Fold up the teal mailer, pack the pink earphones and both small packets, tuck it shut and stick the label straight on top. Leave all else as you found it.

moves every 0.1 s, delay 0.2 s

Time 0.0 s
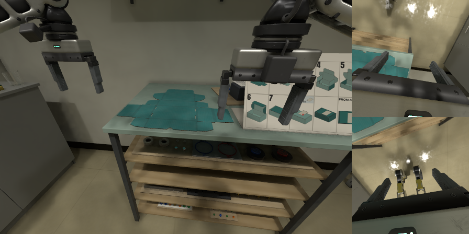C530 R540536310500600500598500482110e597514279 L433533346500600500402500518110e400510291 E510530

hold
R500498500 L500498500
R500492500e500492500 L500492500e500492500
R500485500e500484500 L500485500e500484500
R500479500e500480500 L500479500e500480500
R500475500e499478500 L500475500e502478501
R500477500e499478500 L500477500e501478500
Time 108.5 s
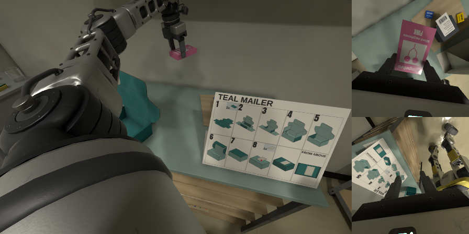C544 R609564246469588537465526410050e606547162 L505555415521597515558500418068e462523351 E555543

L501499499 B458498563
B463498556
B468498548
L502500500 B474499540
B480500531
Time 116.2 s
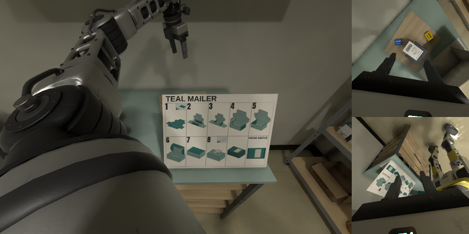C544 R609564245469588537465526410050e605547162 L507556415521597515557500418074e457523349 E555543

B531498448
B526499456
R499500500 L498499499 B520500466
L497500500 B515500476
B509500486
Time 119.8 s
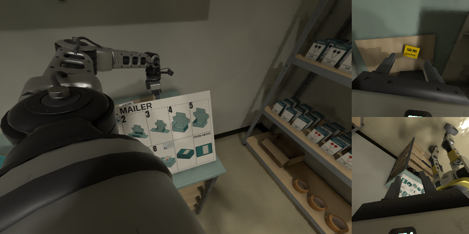C544 R609564245469588537465526410050e605547163 L478611400506600501519500402075e437534342 E555543

L501530499501500495500
L500530499501501495500
L499528499
L500523500
L500518500500500499473
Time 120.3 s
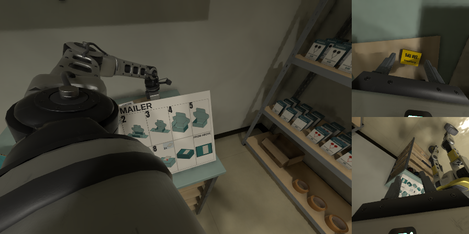C544 R609564245469588537465526410050e605547163 L478626399513599502518500402075e439536343 E555543

L500510500
L499503500
hold
L500498500
L500488500500500501492
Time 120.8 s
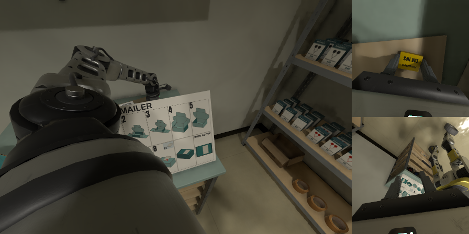C543 R609564245469588537465526410050e605547163 L478632399514599502517499402054e442539344 E555543

L500476500
L500462500
L500453500
L501451501500500500500
L505452503500499500500
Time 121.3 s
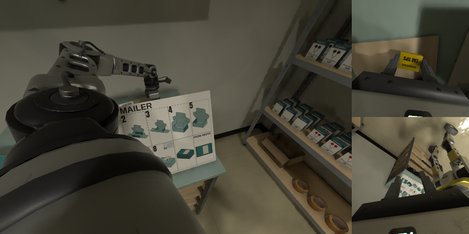C544 R609564245469588537465526410050e605547163 L478619399513599502517500402054e437536342 E555543

L512451507500495499500
L519450511501491497500
L526452514501488497500
L530453516501487497500
Re500500499 L531453517501488497500e524492512
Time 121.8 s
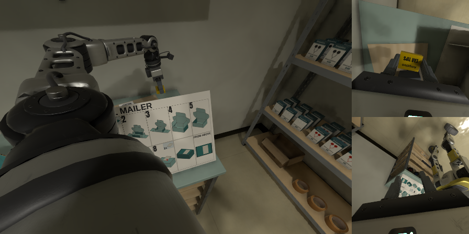C544 R609564245469588537465526410050e605547163 L484591403516599505527501404054e434532340 E555543

L529453517502488497500
L528452516502487497500
L527456515501488497500
L524463513502490497500
L518474508502493498500
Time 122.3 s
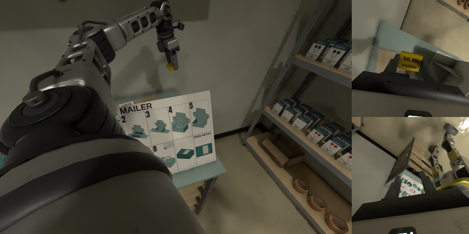C544 R609565245469588537465526410050e605547163 L500565412520597511550500413054e448528347 E555543

L509487504
L502496502500499500500
hold
hold
hold
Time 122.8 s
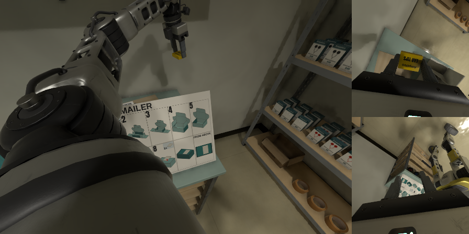C544 R609565245469588537465526410050e605547163 L507555415521597515557500418054e457524349 E555543

B497500505
B491500515
B484500525
R498499500 L497500499 B477499535
B472499544
L498499499 B467498553
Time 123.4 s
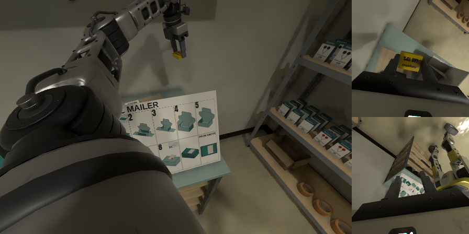C544 R609565245469588537465526410050e605547163 L506556415521597515557500418054e457524349 E555543

B463498560
R499499501 L498499500 B459498566
B455497570
B453497574
B452497577
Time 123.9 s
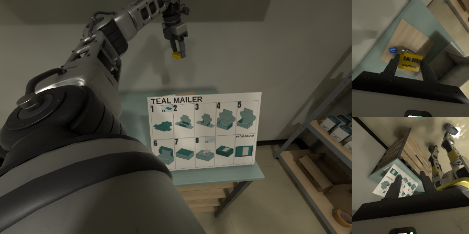C544 R609565246469588537465526410050e605547163 L506556415521597515557500418054e457524349 E555543

B452496578
B452496577
B453497575
B455497572
B457497568
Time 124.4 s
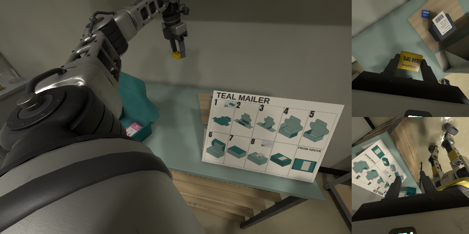C544 R609564246469588537465526410050e605547164 L506556415521597515557500418054e457524349 E555543

B461498562
B466498554
R501501500 B471498546
L502501500 B476499538
R501500499 L502500500 B482500529
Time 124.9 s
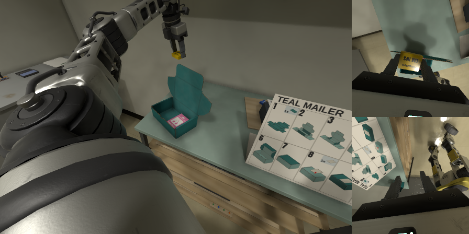C544 R609564246469588537465526410050e606547164 L506555415521597515557500418054e457524349 E555543

B489500519
R501501500 L502501500 B495500508
R502501499 L503500500
L502500500
hold
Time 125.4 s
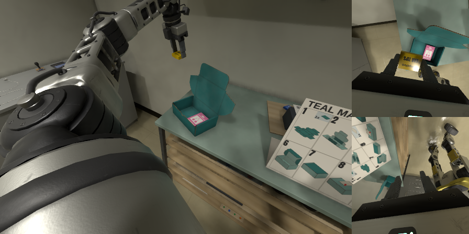C544 R609564246469588537465526410050e605547163 L506556415521597515557500418054e457524349 E555543

hold
L501509496500500501500
L502521491499501501500
L503535486498501502500
L503545482498501503500
